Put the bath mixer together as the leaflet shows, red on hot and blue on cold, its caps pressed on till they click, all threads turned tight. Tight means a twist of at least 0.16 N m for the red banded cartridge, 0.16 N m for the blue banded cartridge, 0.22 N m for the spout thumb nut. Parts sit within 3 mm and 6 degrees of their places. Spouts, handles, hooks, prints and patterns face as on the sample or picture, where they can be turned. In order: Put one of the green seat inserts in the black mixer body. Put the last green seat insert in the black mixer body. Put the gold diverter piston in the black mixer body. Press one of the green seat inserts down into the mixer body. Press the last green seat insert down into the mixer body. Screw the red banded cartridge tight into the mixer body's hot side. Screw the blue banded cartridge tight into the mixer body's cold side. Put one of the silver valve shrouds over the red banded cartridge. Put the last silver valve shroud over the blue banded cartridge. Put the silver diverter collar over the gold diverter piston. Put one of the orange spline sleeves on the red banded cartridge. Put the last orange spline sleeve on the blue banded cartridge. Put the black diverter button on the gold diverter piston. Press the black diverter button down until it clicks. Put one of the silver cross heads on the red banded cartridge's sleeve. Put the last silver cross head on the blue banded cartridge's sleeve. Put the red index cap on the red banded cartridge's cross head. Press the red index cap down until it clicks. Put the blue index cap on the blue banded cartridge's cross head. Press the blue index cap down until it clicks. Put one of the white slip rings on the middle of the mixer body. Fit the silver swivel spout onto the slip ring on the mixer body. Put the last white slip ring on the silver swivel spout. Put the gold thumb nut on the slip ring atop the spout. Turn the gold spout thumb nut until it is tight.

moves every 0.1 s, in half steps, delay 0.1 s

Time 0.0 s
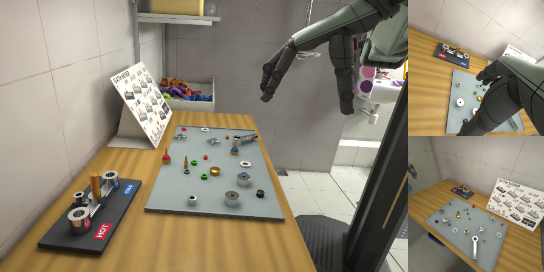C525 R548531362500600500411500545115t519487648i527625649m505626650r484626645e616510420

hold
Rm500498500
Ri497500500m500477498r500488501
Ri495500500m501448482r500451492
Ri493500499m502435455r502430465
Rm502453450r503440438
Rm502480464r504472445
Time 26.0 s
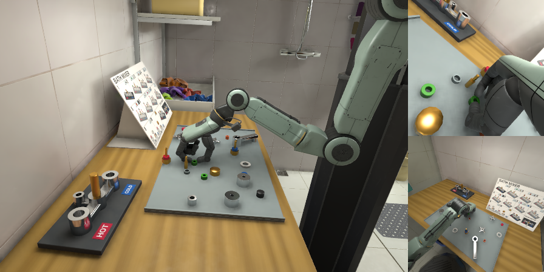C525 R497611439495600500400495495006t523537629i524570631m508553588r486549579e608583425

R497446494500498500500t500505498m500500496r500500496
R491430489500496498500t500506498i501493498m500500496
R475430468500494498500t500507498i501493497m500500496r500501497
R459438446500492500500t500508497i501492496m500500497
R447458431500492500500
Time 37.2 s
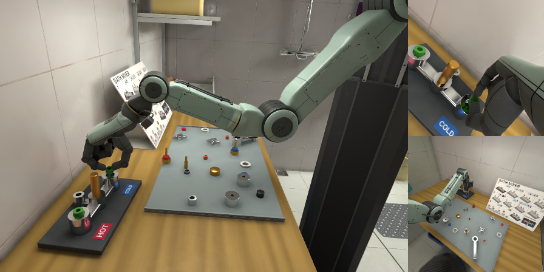C525 R440597398496600500401497486006t522537630i525569631m508555576r486552568e554562416

R500500500498500500500
R502504500492500501500
R502506502488500501500
hold
hold
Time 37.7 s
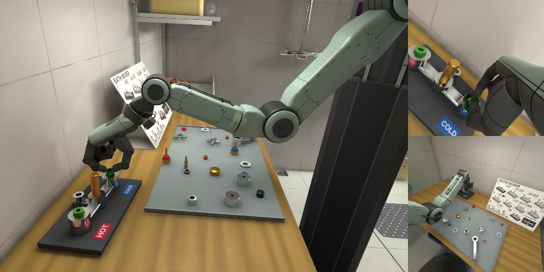C525 R440598398496600495401495486006t522537630i525569631m508555576r486552568e555563417

hold
hold
hold
R500502500
R498506500
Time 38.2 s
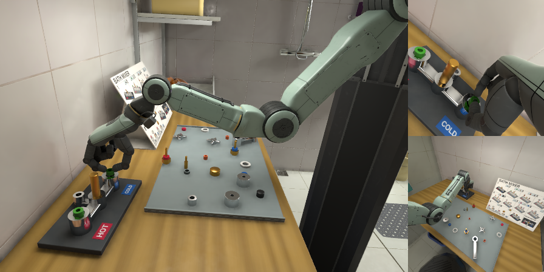C525 R440598398496600494401495486006t522537630i525569631m508555576r486552568e555563418

R500510498
R500510498
hold
hold
hold
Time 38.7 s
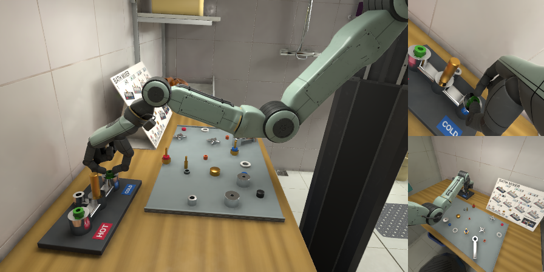C525 R440599398495600494401495486006t522537629i525569631m508555576r486552568e555563418

R500502500t501506498i500494497
R500500500t500501500i500500501
Rt500499500i500501500
R500496502
R500482500t500498500i500502500
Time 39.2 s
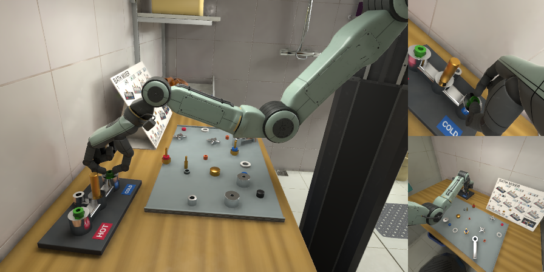C525 R440599398496600494401495486006t522537629i525570632m508555576r486552568e555563418

R500466500t500497500i499506500m500499504r500498504
R500458500t501494500i499509499m500500507r500497507
R502462500t501496499i499508499m500500507r500497508
R500478500t500498499i499504499m500500507r500499507
R500492500t500501500m500499506r500500505
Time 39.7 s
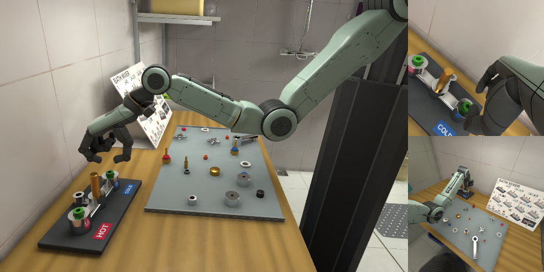C525 R440590398495600494401495486016t522531629i524579631m508554583r486548575e554562417

R500500500t500502500m500499505
Rm500499503r500500502
hold
Rt501497505i499505507
Rt501485516i497519517
Rt501471520i496535518
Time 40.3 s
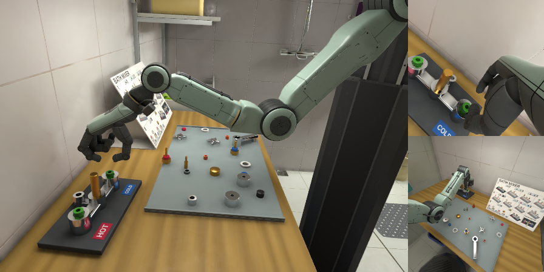C525 R440590398496600494401495486014t522533629i523579631m508553589r486548580e553561417

Rt500465514i498534510
Rt498469504i500525501
Rt496482498
Rt497492498
hold
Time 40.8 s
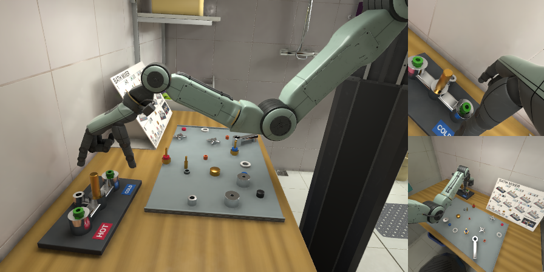C525 R440590398496600494401495486080t521489648i520624649m508552589r486548580e553561417

hold
hold
R513498507t500502501i500494502
R528496517t500505501i500490501
R539496527500498500500t500508501i500488501
R545494530500496500500t500510501i500489500
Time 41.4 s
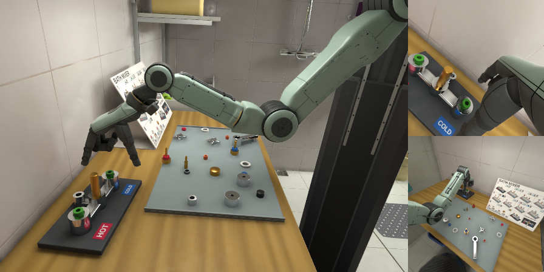C525 R443590400496600494401495486078t520488648i520619650m508552589r486548580e555563418

R549496532502496498500t500510501i500490500
R549496530502496498500t500507500i500489500
R547496530502496498500t500505499i500489500
R549496532502496498500t500503498i500489500
R549494532502496496500t500506499i500489500
